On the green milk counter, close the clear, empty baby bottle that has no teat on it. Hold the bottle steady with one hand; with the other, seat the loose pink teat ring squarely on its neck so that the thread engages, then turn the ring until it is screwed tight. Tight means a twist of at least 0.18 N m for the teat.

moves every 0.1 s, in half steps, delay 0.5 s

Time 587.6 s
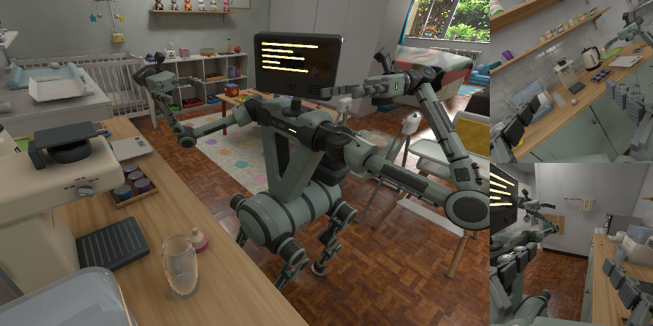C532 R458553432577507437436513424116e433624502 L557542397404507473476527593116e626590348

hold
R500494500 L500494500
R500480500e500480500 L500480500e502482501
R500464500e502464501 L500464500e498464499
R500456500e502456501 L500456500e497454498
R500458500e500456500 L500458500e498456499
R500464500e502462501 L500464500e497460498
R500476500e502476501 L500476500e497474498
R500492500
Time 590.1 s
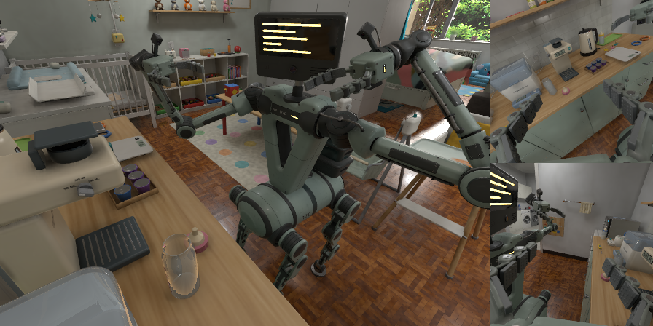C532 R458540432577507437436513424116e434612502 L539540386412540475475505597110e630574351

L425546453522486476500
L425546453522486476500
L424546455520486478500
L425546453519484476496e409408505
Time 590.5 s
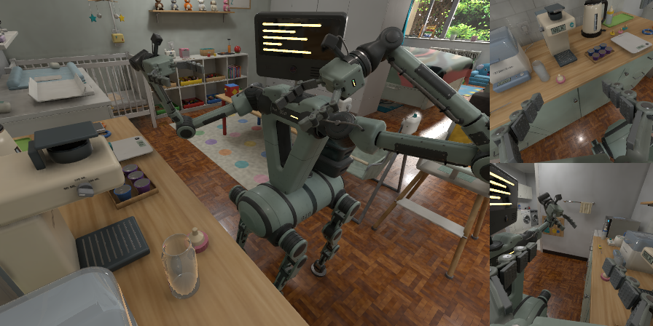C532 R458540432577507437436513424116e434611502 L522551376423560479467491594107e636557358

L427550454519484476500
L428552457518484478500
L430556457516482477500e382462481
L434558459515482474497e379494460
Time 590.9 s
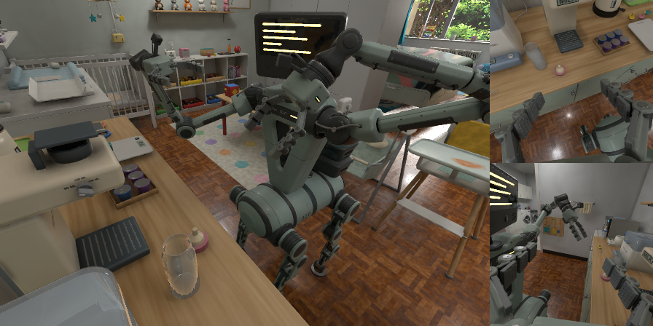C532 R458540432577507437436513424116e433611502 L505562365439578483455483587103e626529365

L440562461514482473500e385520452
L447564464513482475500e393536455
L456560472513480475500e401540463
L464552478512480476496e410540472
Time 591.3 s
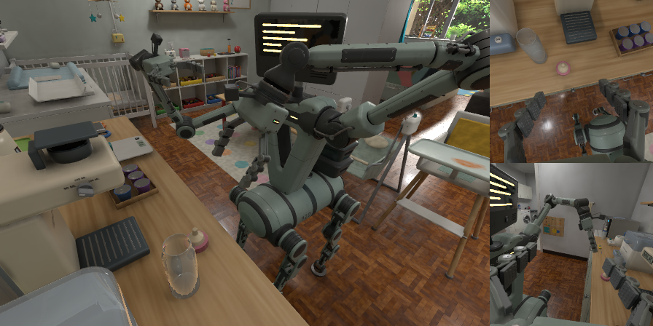C532 R458540432577507437436513424116e433611502 L490574356458590488440482578099e600516363

L474544482509482477500e420536481
L483538486508484479500e432532489
L488528492505488482500e450528492
L493520495504492488500e467520494
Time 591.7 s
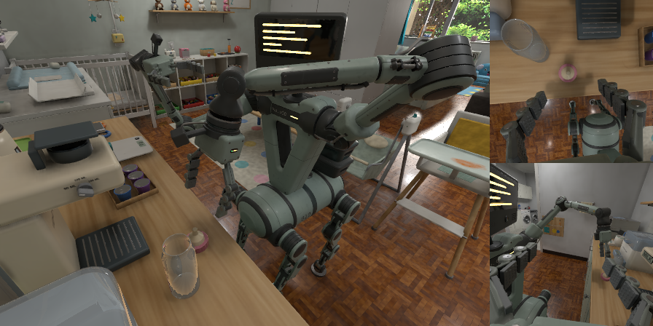C532 R458540432577507437436513424116e433612502 L478588348480598495426488566096e575522354

L497510498501496496500e484508499
L498502499500498500497
L500498500500500500497
hold
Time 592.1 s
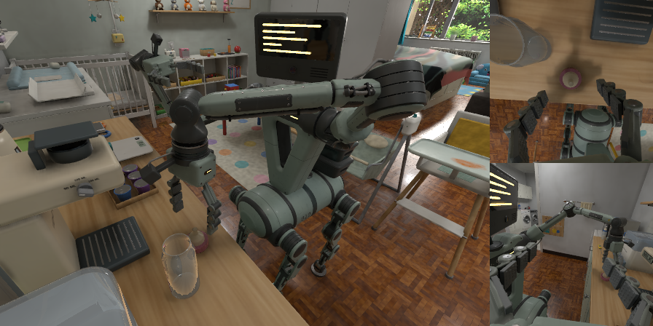C532 R458540432577507437436513424116e433612502 L474596345498600500417498556092e560530350

hold
L500500500500500500497
hold
hold
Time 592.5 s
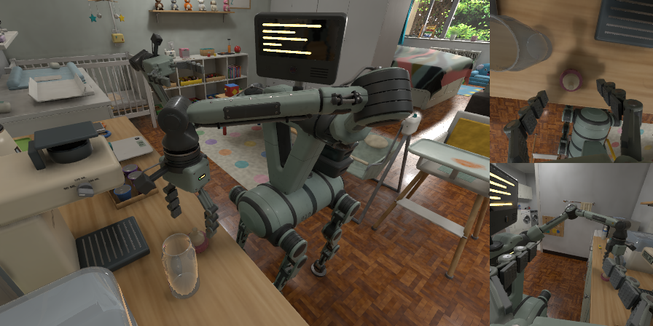C532 R458540432577507437436513424116e433612502 L473597344500600500416500555092e558531350

L500514500500500500497
L502528501500500500492
L502538501
L502542501500500500495
L500540500
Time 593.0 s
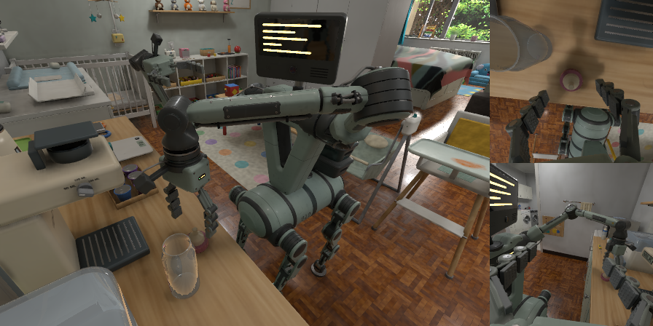C532 R458540432577507437436513424116e433612502 L473597344500600500416500555089e558531350

L500532500499500502495
L500522500
L500514500
L500508500
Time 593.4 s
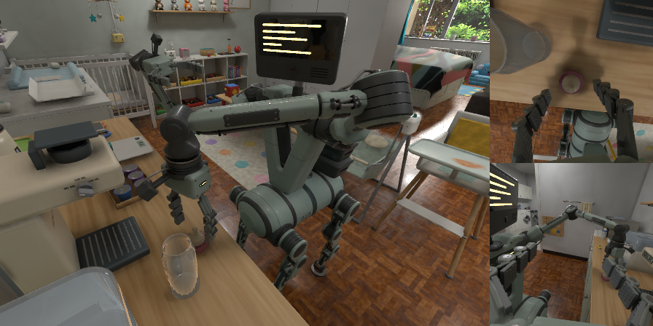C532 R458540432577507437436513424116e433612502 L473604344500600500416500555079e558533349

hold
hold
L500498500500500500479
Le501506496
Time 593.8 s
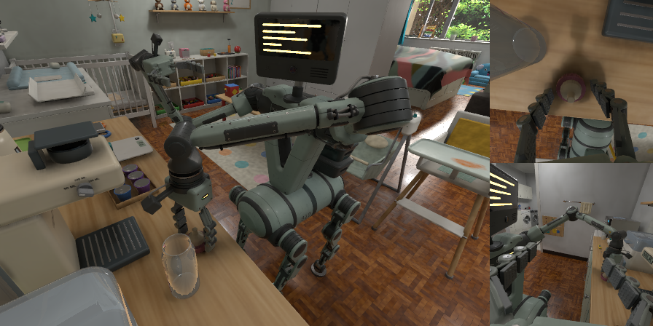C532 R458540432577507437436513424116e433612502 L473610344500600500416500555071e557534348

hold
hold
hold
hold
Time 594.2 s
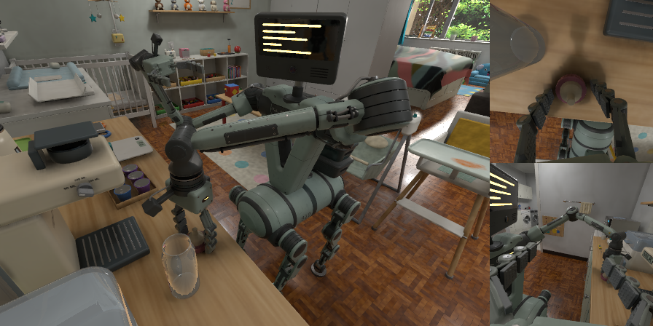C532 R458540432577507437436513424116e433612502 L473611344500600500416500555071e557534348

hold
L500500500500500500495
hold
hold
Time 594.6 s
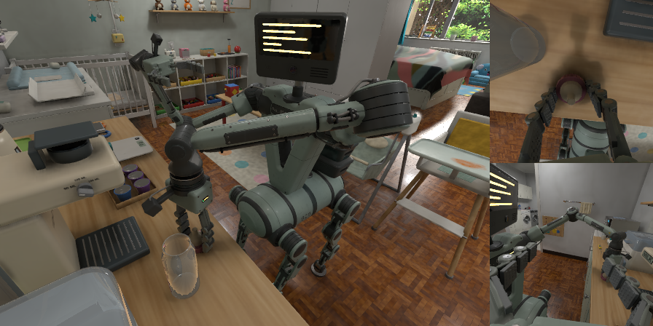C532 R458540432577507437436513424116e433612502 L473611344500600500416500555054e558535348

R502506490502506501500 L500486500500490500500
R507516476503512502500 L500470500499478502500
R512526462504518505500 L500446500498470503500
R516534448504524505500 L500430500501464503500e510474514
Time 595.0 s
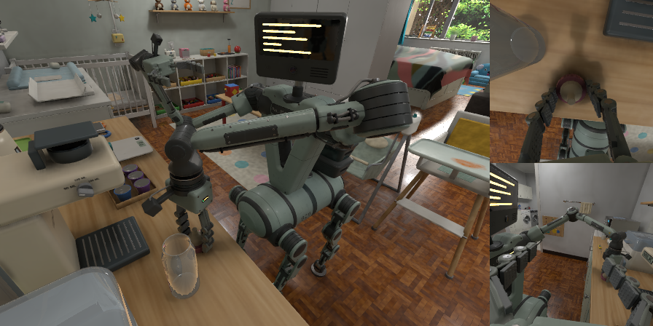C532 R458540432577507437436513424116e433612502 L473611344500600500416500555054e558535348

R521546434505526506500 L500416500501462503500e510486507
R522552423505526506500 L500410500499464502500e509484508
R524556417504524505500 L501408498499464502500e507478515
R526558416504526505500 L499408497499462504500e502484511
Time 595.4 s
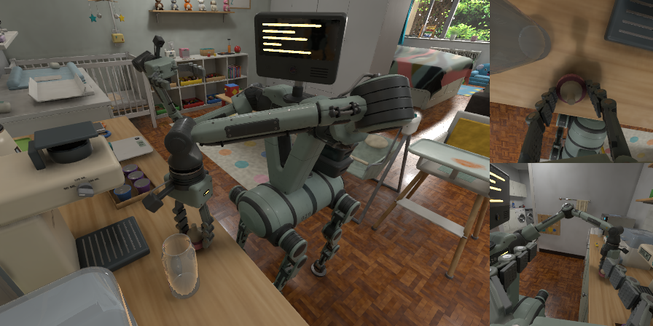C532 R460543427571510430430513430116e434613504 L473604344498600499409499542054e559531350

R526558416507526505500 L499414484499462504500e496498502
R525556415505526503500 L498426464501464503500e486512495
R525558415504526505500 L496456439501464503500e481520492
R525558415504526505500 L495486419499462504500e482526487
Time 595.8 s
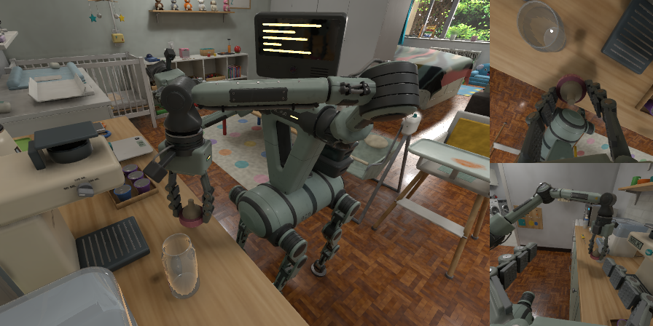C532 R465554410556516419417512445116e436617504 L474584344496600498401496514054e561527352

R525556415504526505500 L498500418501462506500e486528485
R526558416505526506500 L497502430501464506500e485528487
R525556415505526506500 L498502450499470504500e487522491
R522554413504526505500 L497502469499478502500e492516494
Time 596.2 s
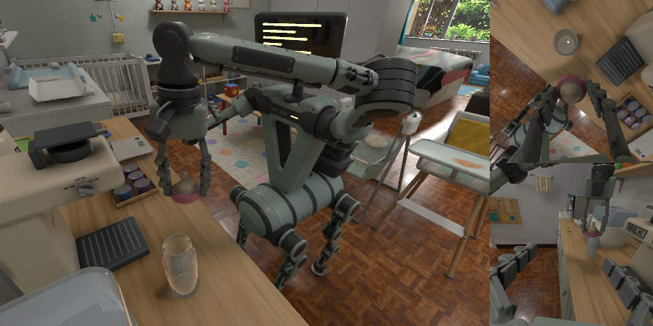C532 R470567391539521410408511463116e438621499 L473568337494600497401493485054e558529352

R517552412504526505500 L499500484e495510497
R513548411504526505500 L501500496499498502500e501502498
R505542416505528503500 L500502500
R499532424505528503500
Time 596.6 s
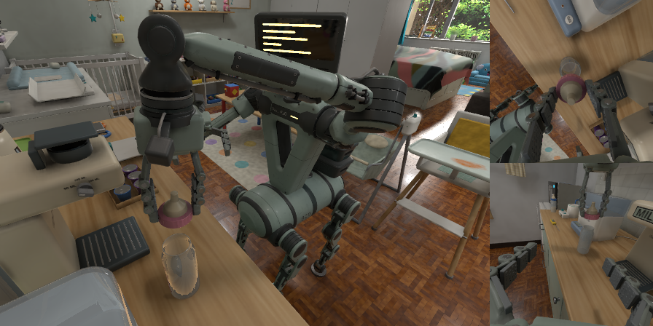C532 R476580372520526405402507482116e443624487 L473568322491600497409490459054e555534349

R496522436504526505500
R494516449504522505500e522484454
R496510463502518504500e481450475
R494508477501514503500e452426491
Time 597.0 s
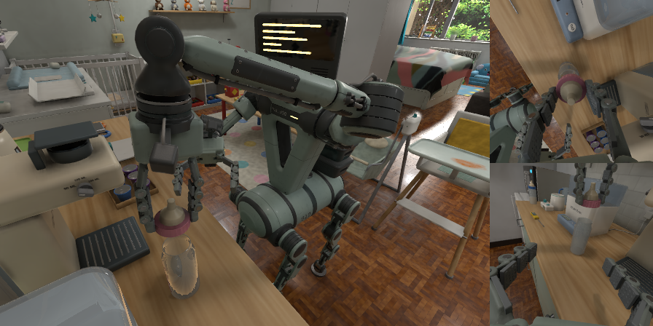C532 R479591353500529404400504502116e452628471 L473568320490599495411489455054e555536348

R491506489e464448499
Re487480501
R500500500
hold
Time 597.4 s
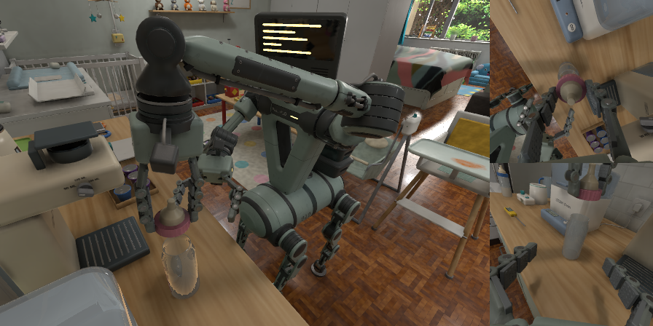C532 R478594341483531406402501518116e455622461 L473568320490599495411489455054e555535348

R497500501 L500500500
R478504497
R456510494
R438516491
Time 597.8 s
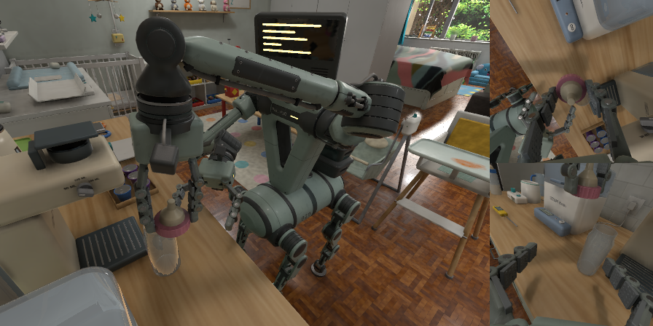C532 R477595340480531407402500521116e450616461 L473568320490599495411489455054e555535348

R433520485500500500481
R449520472
R470518462500500500462
R487512466
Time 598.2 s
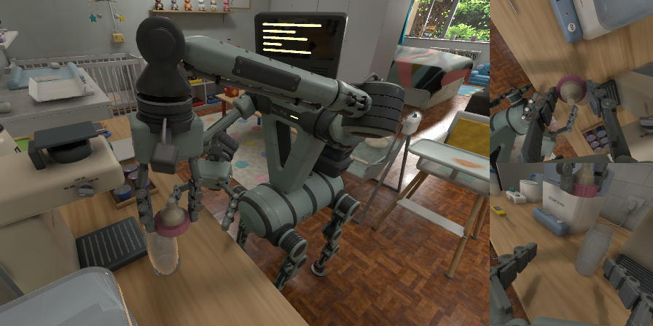C532 R472596339480531407402500521116e449616463 L473568320490599495411489455054e555535348

R494508477
hold
hold
R500500500
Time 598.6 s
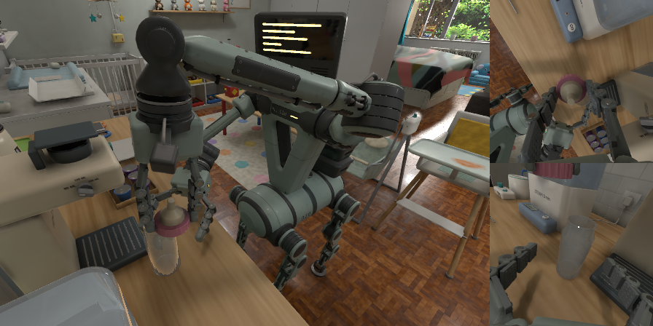C532 R461600333480531407402500521114e448615464 L473568320490599495411489455054e555535348

R498500499500500500472
hold
hold
hold
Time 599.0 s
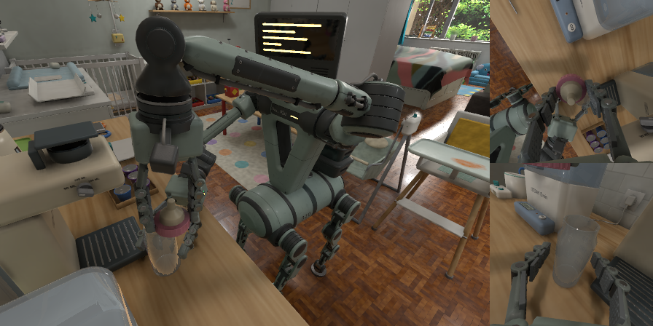C532 R460601330480531407402500521078e449615462 L473568320490599495411489455054e555535348

hold
hold
hold
hold
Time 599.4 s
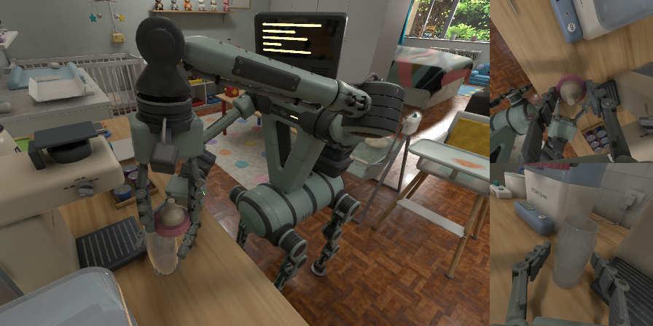C532 R460601330480531407402500521069e449615462 L473568320490599495411489455054e555535348

R509494494500500500493 L500498500
R519486484500500500504
R527488475 L500496500e496506499
R535496471 L500496500e495510497
R537502467 L500496500e495508497
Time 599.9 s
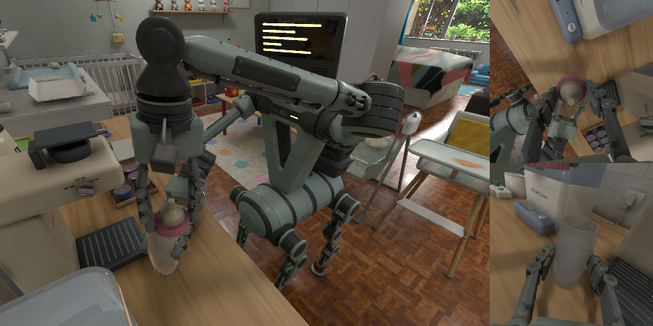C532 R460601330480531407402500521054e449615462 L473568320490599495411489455054e555535348

R537502467 L500494500e497504498
R530500474 Le497504498
R519500484
R510500492 L500500500
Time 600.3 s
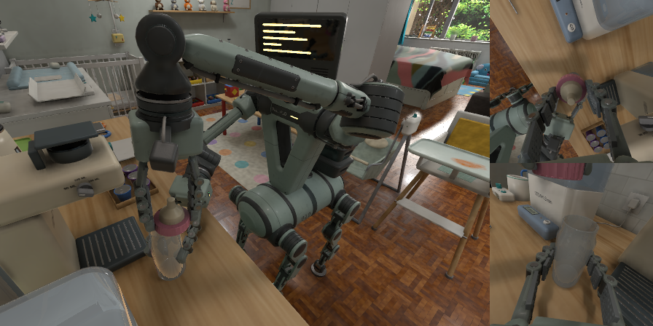C532 R466599325480531407402500521054e453613456 L473568320490599495411489455054e554536348

R504500498
hold
hold
L504516501
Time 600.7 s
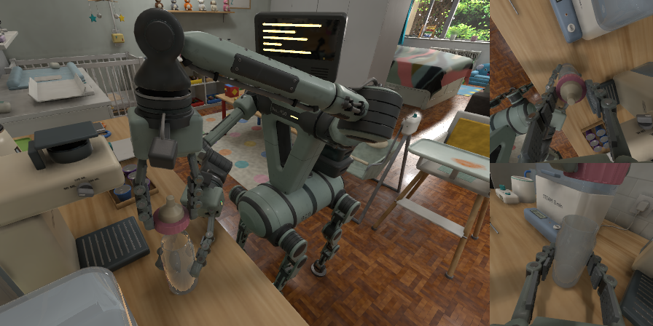C532 R472600319480531407402500521054e458612450 L473567320490599495411489455054e554537348

L510532500e525500493
Re496494499 L508538498e522496496
L503534499e514496497
L500528500
L500520500
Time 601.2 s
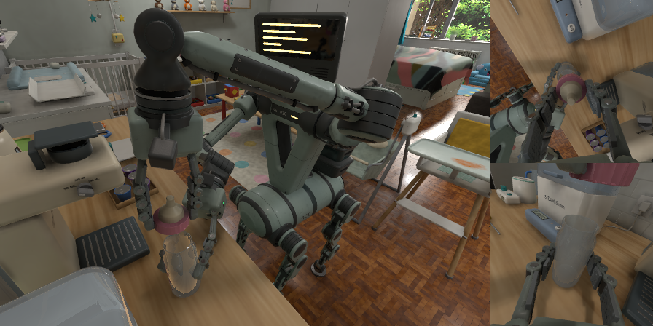C532 R473600319480531407402500521054e458612450 L473567320490599495411489455054e555538347

L501514498
L500510500
L497506498
L495502497501500498500
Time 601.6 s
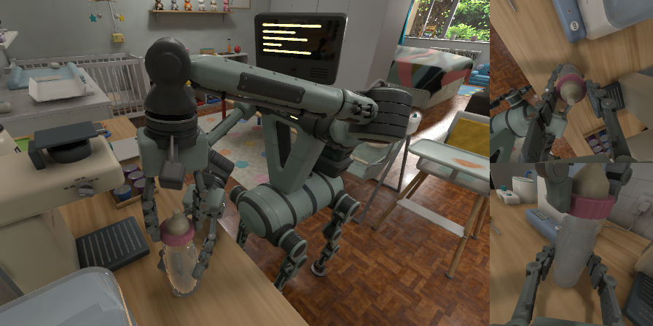C532 R473600319480531407402500521054e457612450 L474575320490599495411489455054e558537346

L494500498502500494500
L494502501502500490500
L496502502504500488500e462534495
L502506501504500491500e465566481
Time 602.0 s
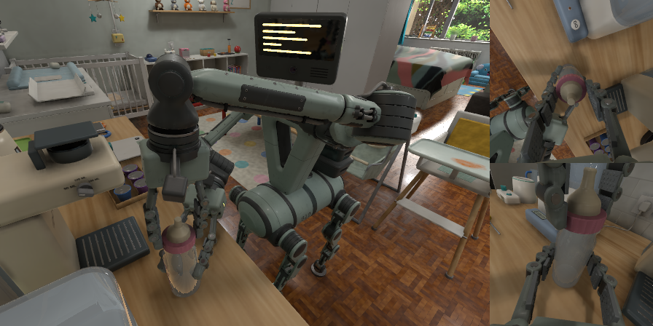C532 R473600319480531407402500521054e457612450 L474578319490599496411489455054e559538346

L504508498505498496500
hold
hold
hold
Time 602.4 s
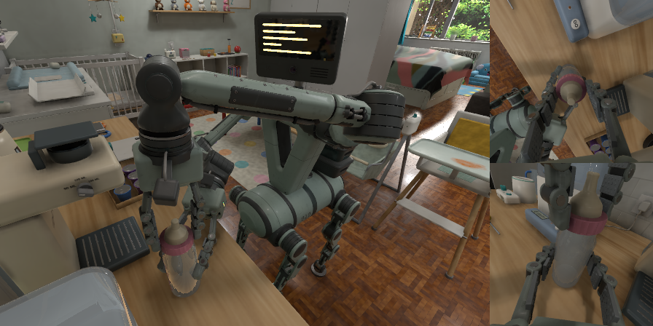C532 R473600319480531407402500521054e457612450 L473578319496600497411495455054e552541346

hold
hold
L500504500501500498500
L498508499
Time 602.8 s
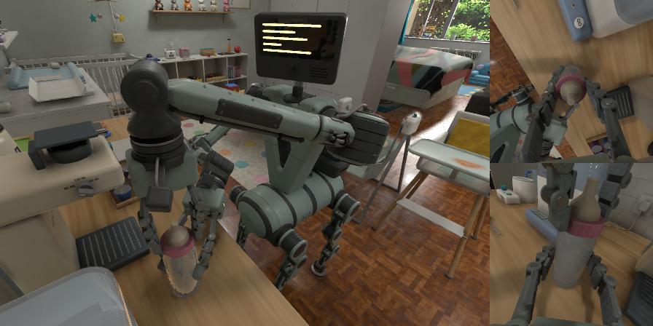C532 R473600319480531407402500521054e457612450 L473579319499600500411499454054e550546345

L498510499
L500510500500504500500
L500506500500522500500e505490503
L500504500500544500500
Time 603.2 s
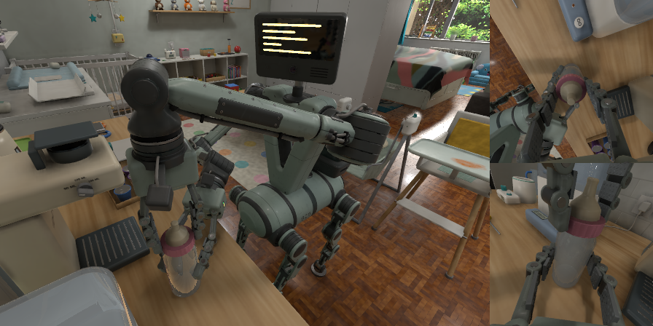C532 R473600319480531407402500521054e457612450 L473580319499600500411499454054e550546345

L500502500500570500500
L500502500498590499500
L500502500498600499500
L500502500500604500500
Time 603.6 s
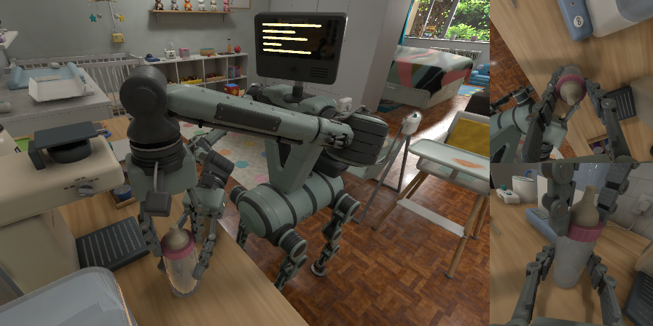C532 R473600319480531407402500521054e457612450 L473581319500600500408500461054e550546345

L500504500500606500500
L500504500500606500500
L500502500500604500500
L500502500500604500500
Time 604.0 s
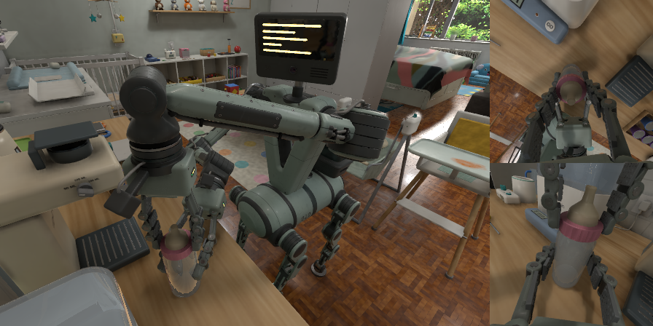C532 R473600319480531407402500521054e457612450 L473581319500600500403500523054e550545346

L499502502500604500500
L499504502500604500500
L499504502500606500500
L499502502500604500500
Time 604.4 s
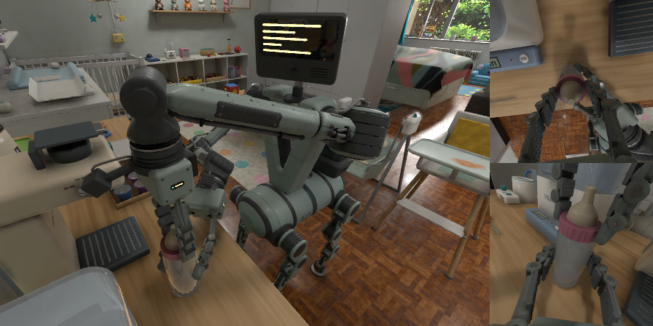C532 R473600319480531407402500521054e457612450 L473581319500600500450500586054e550544346

L499502502500596500500
L499502502500586500500
L499504502500572500500e501508496
L499504502500560500500
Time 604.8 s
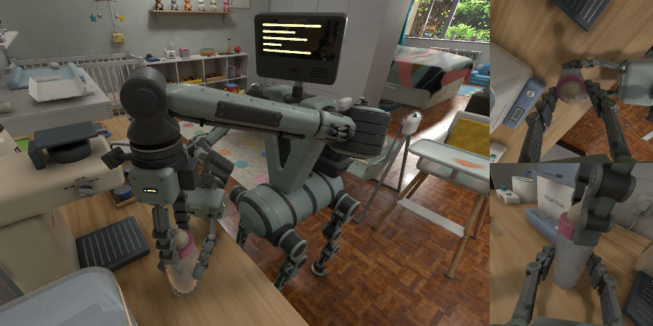C532 R473600319480531407402500521054e457612450 L473581319500600500527500596054e550544346

L500504500500544500500
L499502502500532500500
L499502502500518500500
hold
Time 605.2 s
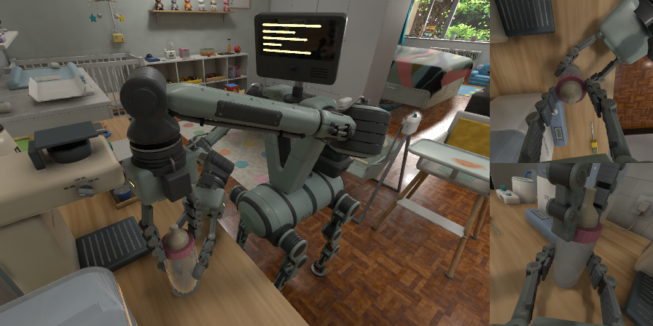C532 R473600319479531407402500522054e457612450 L473581319500600500580500561054e550544346

hold
L500502500500504500526
hold
R500500500500498500500
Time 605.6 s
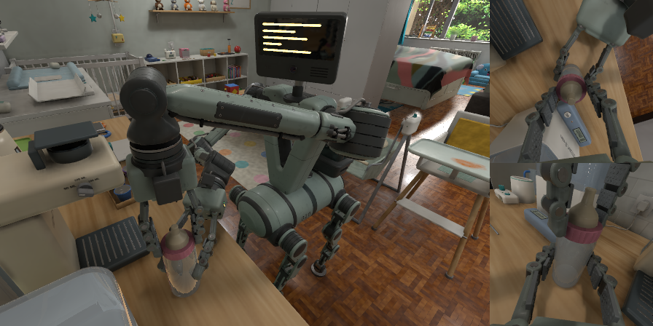C532 R473600319479531407403500523054e458612450 L473582319500600500591500541054e550544345

hold
hold
hold
hold
R500500500
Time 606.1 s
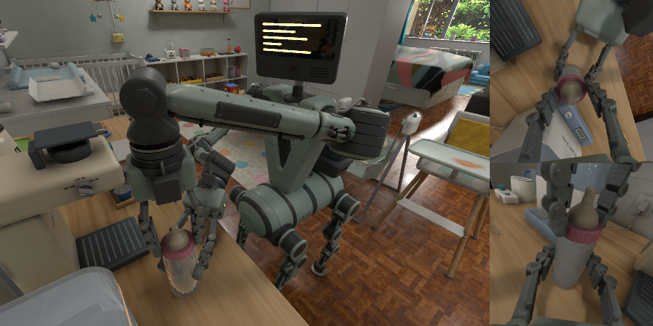C532 R473600319479531407402500522054e458612450 L473582319500600500592500540054e550544345

L500492500498500503500
L500476500492500509500e523478502
L500456500488500514500e533460508
L501438503488500514500e531452514
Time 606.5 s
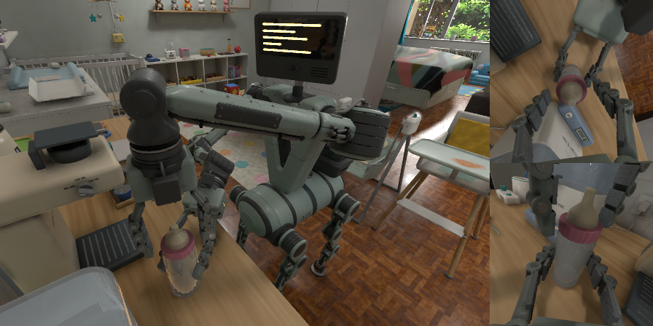C532 R473600319480531407402500521054e457612450 L473582319500600500592500539080e550545345

L510434510486500513500e539460510
L525444524486500513500
R498502503 L539462535488500514500
R490500510 L549482546488500514500
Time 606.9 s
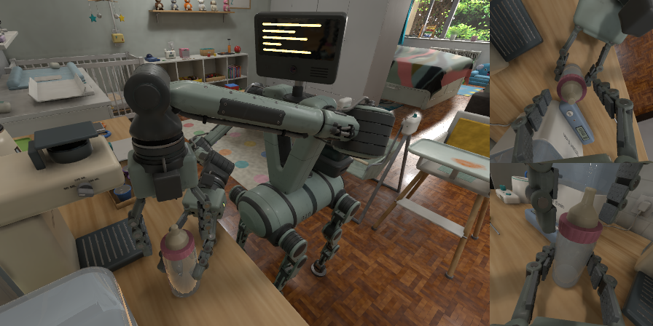C532 R473600319480531407402500521054e457612450 L473578319496600496592506539080e555540346

R481500516 L551496550488500514500
R476500520 L547500547488500514500e577516490
R476500520 L540500537489500512500e562518492
R477502518 L528500527489500512500e548516494
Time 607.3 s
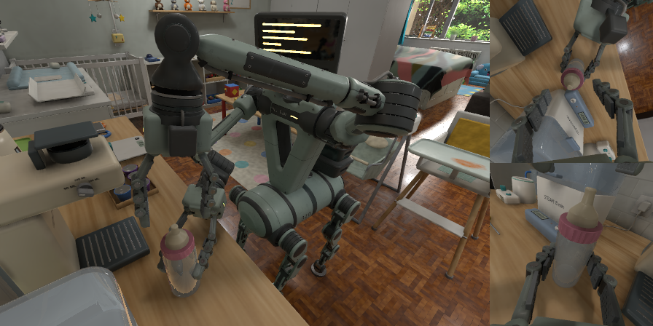C532 R473600319480531407402500521054e457612450 L477565323485598485591519537080e567533347

R486504513 L516500516492500509500e530508499
R493508507 L505500506498500503500
R497506501 L500500500
R498504499
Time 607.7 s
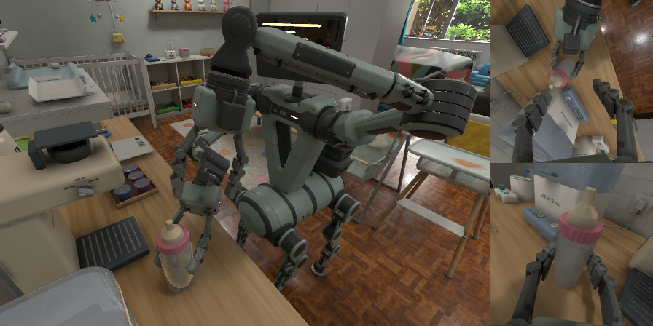C532 R469600323480531407402500521054e454613455 L487564333474593475588533534080e585536345

hold
hold
R500502500500500500534
hold
